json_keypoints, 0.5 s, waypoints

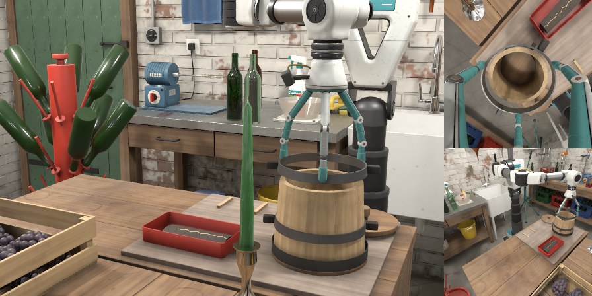R 653 35 1003, 0 0 -100, -96 -29 0, 164, tips 0 -88 200, 76 45 200, -76 45 200. Base. Camera 1633 306 1270, -87 -44 -23, -45 89 0
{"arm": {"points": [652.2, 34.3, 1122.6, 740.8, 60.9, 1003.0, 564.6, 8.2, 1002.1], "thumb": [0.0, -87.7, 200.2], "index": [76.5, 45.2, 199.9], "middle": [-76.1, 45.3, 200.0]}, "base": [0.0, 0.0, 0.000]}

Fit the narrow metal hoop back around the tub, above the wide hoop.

{"arm": {"points": [652.6, 33.7, 1076.8, 734.3, 58.2, 957.2, 571.9, 9.6, 956.4], "thumb": [0.0, -59.1, 204.5], "index": [34.6, 22.0, 205.0], "middle": [-34.1, 22.1, 205.0]}, "base": [0.0, -0.1, 0.000]}
